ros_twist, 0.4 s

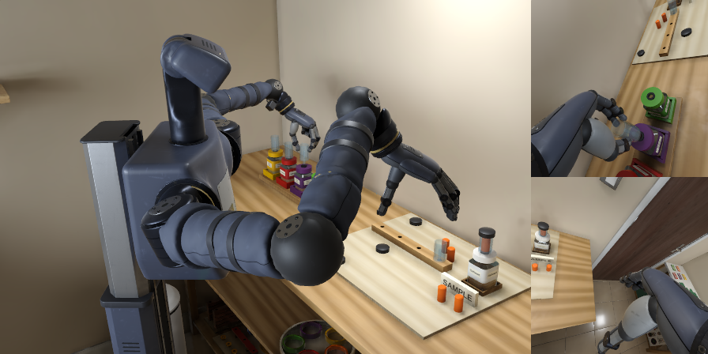R 486 -149 389, 0 0 -100, 100 0 0, 96, tips 15 -12 123, 21 106 124, 4 106 125, -13 107 122, -28 104 102. L 260 746 186, 1 0 -100, -99 17 -1, 25, tips 15 -26 124, 24 -66 126, 6 -65 125, -10 -43 56, -22 -42 51. Base. Camera 323 -1098 857, -10 92 -39, 99 9 -5

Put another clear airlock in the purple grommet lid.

right_twist: {linear: {x: 0.000, y: 0.000, z: 0.000}, angular: {x: 0.00, y: 0.00, z: 0.00}}
right_gripper: {position: 0.096}
right_thumb: {thumb_x: 0.000, thumb_y: 0.000, thumb_z: 0.000}
right_index: {index_x: 0.000, index_y: 0.000, index_z: 0.000}
right_middle: {middle_x: 0.000, middle_y: 0.000, middle_z: 0.000}
right_ring: {ring_x: 0.000, ring_y: 0.000, ring_z: 0.000}
right_little: {little_x: 0.000, little_y: 0.000, little_z: 0.000}
left_twist: {linear: {x: -0.002, y: -0.003, z: -0.004}, angular: {x: 0.00, y: 0.00, z: 0.00}}
left_gripper: {position: 0.009}
left_thumb: {thumb_x: 0.003, thumb_y: -0.025, thumb_z: -0.008}
left_index: {index_x: -0.002, index_y: 0.013, index_z: -0.005}
left_middle: {middle_x: 0.001, middle_y: 0.011, middle_z: -0.005}
left_ring: {ring_x: 0.000, ring_y: 0.000, ring_z: 0.000}
left_little: {little_x: 0.000, little_y: 0.000, little_z: 0.000}
cmd_vel: {linear: {x: 0.000, y: 0.000}, angular: {z: 0.000}}
